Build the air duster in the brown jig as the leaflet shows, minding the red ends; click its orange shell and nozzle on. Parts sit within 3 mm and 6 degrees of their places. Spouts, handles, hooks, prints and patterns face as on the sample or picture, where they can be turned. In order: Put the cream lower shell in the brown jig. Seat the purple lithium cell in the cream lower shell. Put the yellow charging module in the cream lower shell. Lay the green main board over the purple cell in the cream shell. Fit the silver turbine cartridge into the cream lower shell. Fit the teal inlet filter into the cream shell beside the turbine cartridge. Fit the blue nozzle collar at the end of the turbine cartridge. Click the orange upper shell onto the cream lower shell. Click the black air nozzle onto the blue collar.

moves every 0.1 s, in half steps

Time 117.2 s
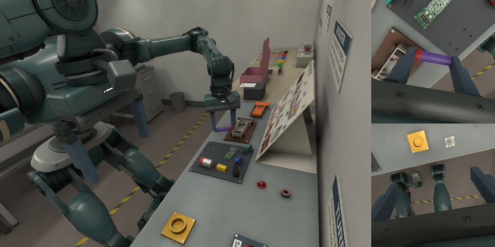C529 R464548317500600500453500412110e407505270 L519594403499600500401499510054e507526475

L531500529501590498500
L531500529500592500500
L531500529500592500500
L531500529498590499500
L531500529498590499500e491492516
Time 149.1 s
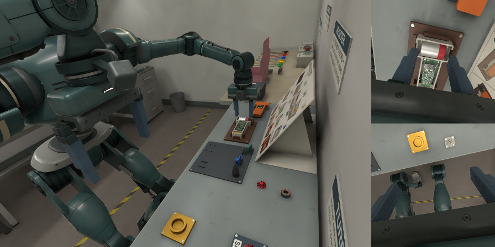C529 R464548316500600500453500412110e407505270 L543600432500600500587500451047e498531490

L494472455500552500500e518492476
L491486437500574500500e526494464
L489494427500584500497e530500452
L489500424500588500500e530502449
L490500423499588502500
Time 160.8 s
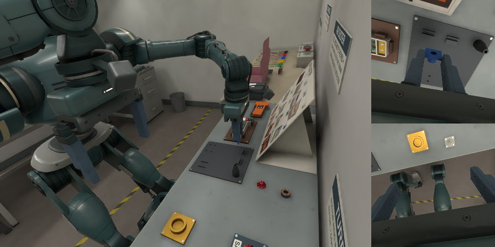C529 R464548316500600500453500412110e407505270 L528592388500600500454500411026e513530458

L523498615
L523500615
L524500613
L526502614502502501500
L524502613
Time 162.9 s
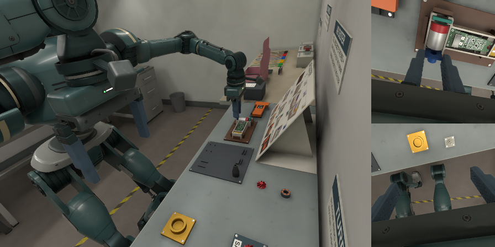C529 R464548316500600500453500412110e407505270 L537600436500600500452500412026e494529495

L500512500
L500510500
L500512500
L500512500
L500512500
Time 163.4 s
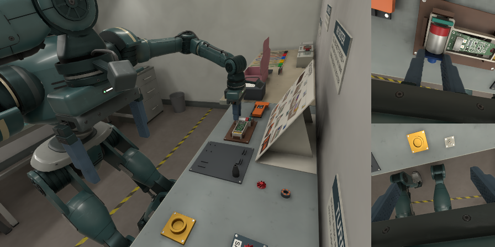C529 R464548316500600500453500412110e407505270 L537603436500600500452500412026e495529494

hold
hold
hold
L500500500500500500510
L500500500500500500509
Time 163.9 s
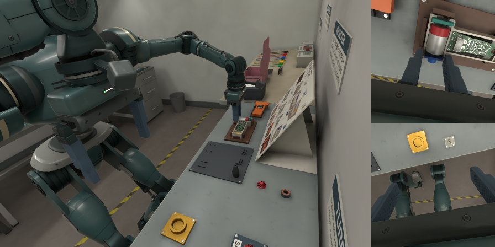C529 R464548316500600500453500412110e407505270 L537603436500600500452500412036e495529494

hold
hold
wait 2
L502482501
L505464504500504500503
L516462512500524500500
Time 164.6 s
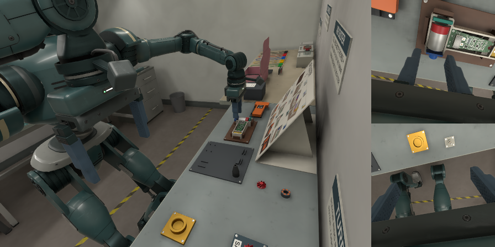C529 R464548316500600500453500412110e407505270 L538599436500600500450500413038e494529494

L531472519500548500504
L545484528500566500500
L551494533500578500504
L554500536500582500500
L554502536500584500504
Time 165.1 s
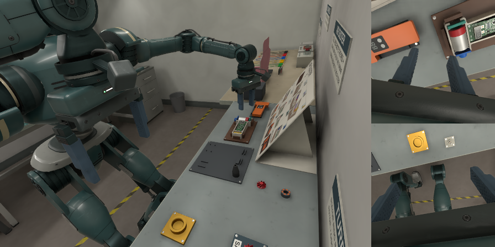C529 R464548316500600500453500412110e407505270 L550596444500600500408500460050e495528494

L554500536500584500500e509498489
L554500536498584499504e512496486
L555498534498584499500e516496482
L552502534501582498503
L545514528501574498500
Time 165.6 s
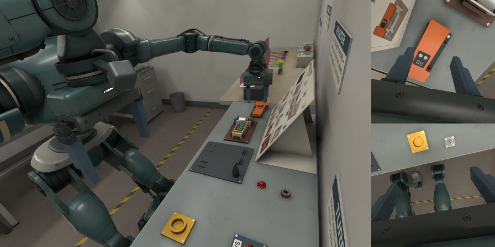C529 R464548316500600500453500412110e407505270 L563596453500600500405500532057e499528489

L534526524501560498500
L521534515500534500500
L510534506500512500500
L504524501
hold
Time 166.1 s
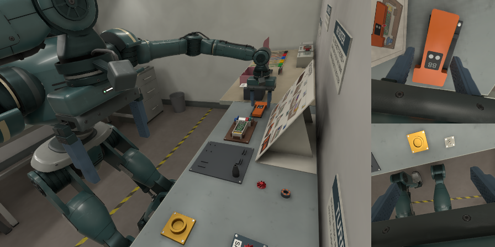C529 R464548316500600500453500412110e407505270 L567604456500600500414500551057e501531485

hold
hold
L499500502501500498495
L497504503
L496508505
L496510505
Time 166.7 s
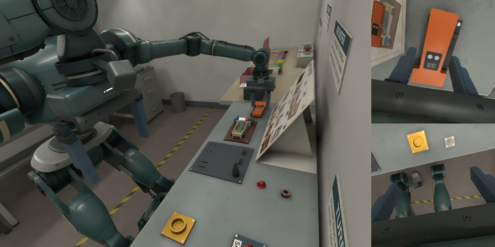C529 R464548316500600500453500412110e407505270 L567604456500600501414500551052e501531486

L499510502
L500510500
L500510500498500499497
L499510502498500499497
L499508502500500500500
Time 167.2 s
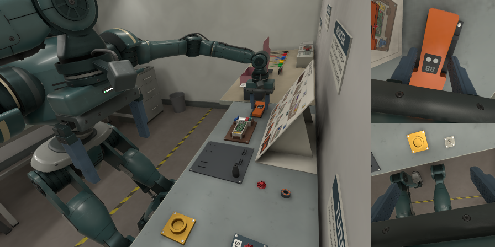C529 R464548316500600500453500412110e407505270 L567607457501600500414501551049e501532486

hold
hold
hold
L501500498500500500480
hold
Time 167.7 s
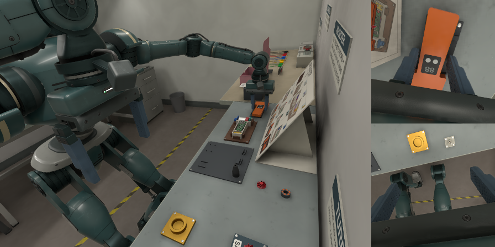C529 R464548316500600500453500412110e407505270 L567607457501600500414500551040e501532486

hold
hold
hold
hold
L500482500500500500490
L498462499
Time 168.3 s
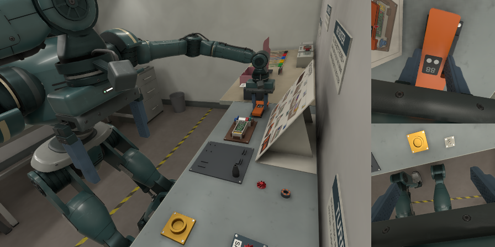C529 R464548316500600500453500412110e407505270 L567605457501600500414500551036e501532486

L488446492
L470446482
L445464466500498500500
L423486452
L409498443499498502500
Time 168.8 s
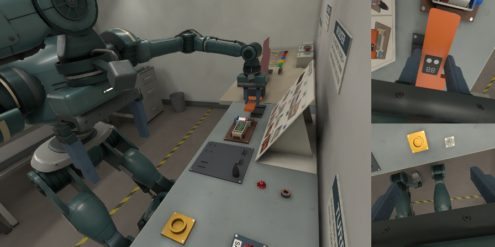C529 R464548316500600500453500412110e407505271 L554596449501600501414501550036e496529493

L406500440499498502500e480492523
L408500442499496502500e488492514
L409502440
L414502444
L420502449502498501500
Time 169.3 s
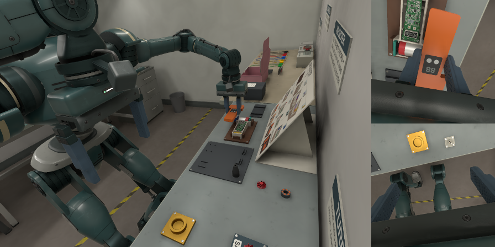C529 R464548316500600500453500412110e407505270 L533596435501600500413501549036e493528496

L442506463
L464510477
L485508490
hold
L498500499
hold
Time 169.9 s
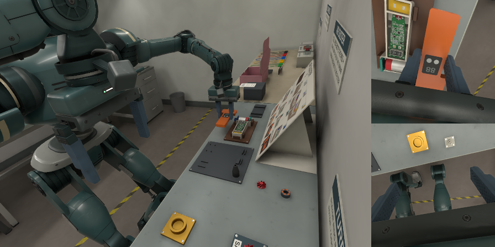C529 R464548316500600500453500412110e407505270 L524598429501600501412501548036e494528495

L503500500497500500500
L514498496496500499500
L525498490491500498500
L536498483488500495500
L540498481485500495500
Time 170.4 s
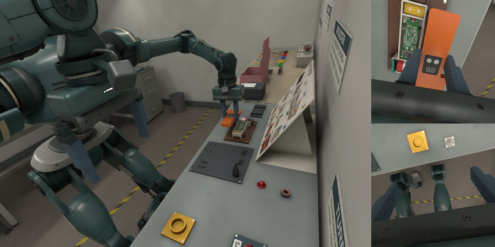C529 R464548316500600500453500412110e407505270 L530597427503600494412506548036e494529495

L540496481485500495500
L537498482487500497500
L530500486490500497500
L522504490494500498500
L510508495496500499500
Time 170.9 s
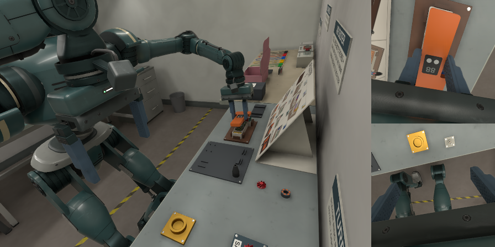C529 R464548316500600500453500412110e407505270 L537598423505599485412512547036e495529493

L503510497
L498506496
L495502493
L497504495
L498506499
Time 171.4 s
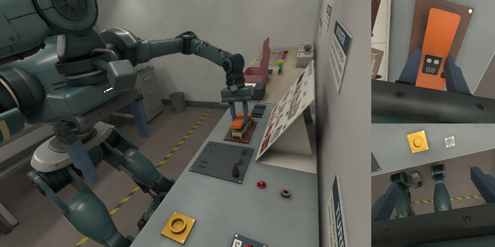C529 R464548317500600500453500412110e407505270 L537599422506599485413512547036e496530493

L504504501
L509502502
L509502502503500505500e510496488
L504502501506500511500e517492480
L501502496
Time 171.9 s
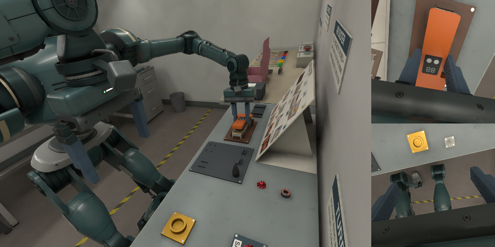C529 R464548316500600500453500412110e407505270 L538600423501599486412508547036e498529491

L497502492503500503500
L497504495510500501500
L497508497517500502500
L497510500514500502500
L497506503509500502500
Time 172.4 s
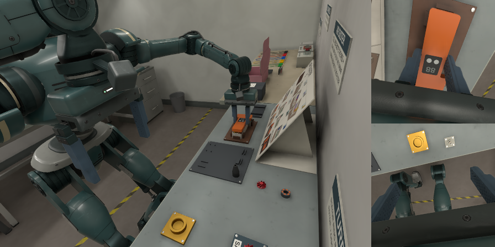C529 R464548316500600500453500412110e407505271 L538602422499600497412501547036e501530486

hold
hold
L500502500
L500506500504500498500
L500510500507500495500
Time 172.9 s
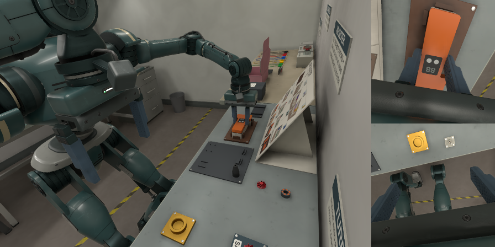C529 R464548317500600500453500412110e407505271 L538602422500600499412500547036e502530485

L500510500
L500512500
L500518500502500501500
L499522502
L499528502
